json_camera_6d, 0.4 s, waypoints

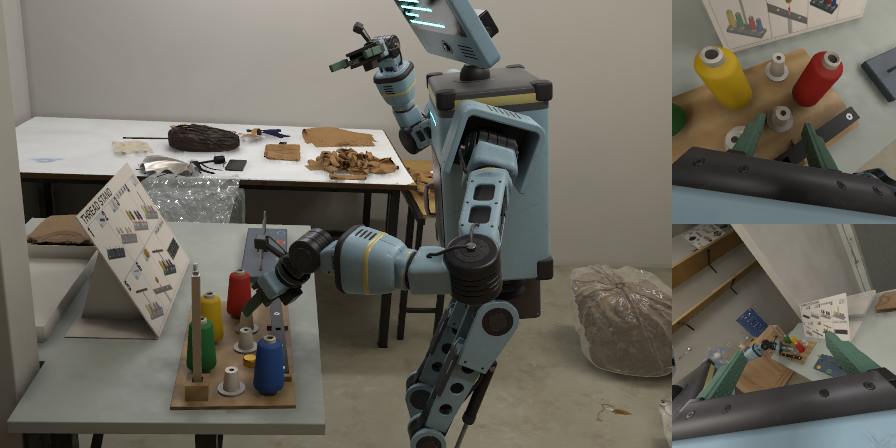R 39 -455 1947, -53 38 -76, -76 18 62, 110. L -163 169 1454, -56 57 60, 58 -24 78, 52. Base. Camera 724, 5 -94 -33
{"right": {"position": [0.039, -0.455, 1.947], "rotation": [-0.367, -0.909, -0.196, -0.765, 0.175, 0.620], "gripper": 0.110}, "left": {"position": [-0.163, 0.169, 1.454], "rotation": [-0.587, -0.787, 0.191, 0.580, -0.244, 0.777], "gripper": 0.052}, "base": [0.000, 0.000, 0.000]}

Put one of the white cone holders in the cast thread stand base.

{"right": {"position": [0.039, -0.455, 1.947], "rotation": [-0.367, -0.909, -0.196, -0.765, 0.175, 0.620], "gripper": 0.110}, "left": {"position": [-0.191, 0.196, 1.480], "rotation": [-0.587, -0.786, 0.195, 0.579, -0.238, 0.780], "gripper": 0.052}, "base": [0.000, 0.000, 0.000]}
